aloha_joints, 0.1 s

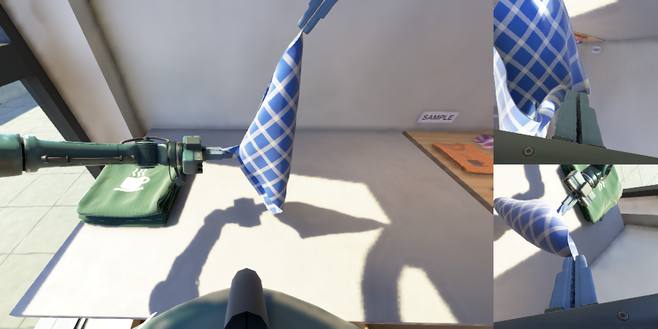R joints 120 35 -78 77 -61 89 -108, 500 -101 1310, 23 52 -82, 25 78 57, 2. L joints 95 42 -123 90 32 35 50, 538 53 1008, 23 -96 -16, 97 23 1, 2. Torso joints 404. Base. Head 0 41. Camera 114 0 1340, 75 0 -66, 0 -100 0
[1.653, 0.738, -2.140, 1.565, 0.563, 0.616, 0.879, 0.02, 2.092, 0.608, -1.366, 1.343, -1.066, 1.546, -1.887, 0.02, 0.404, 0.000, 0.000, 0.000, -0.001, 0.722]

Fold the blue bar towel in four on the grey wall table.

[1.855, 0.743, -2.288, 1.613, 0.469, 0.607, 1.044, 0.05, 2.079, 0.688, -1.367, 1.459, -1.119, 1.518, -1.955, 0.00, 0.405, 0.000, 0.000, 0.000, -0.001, 0.723]
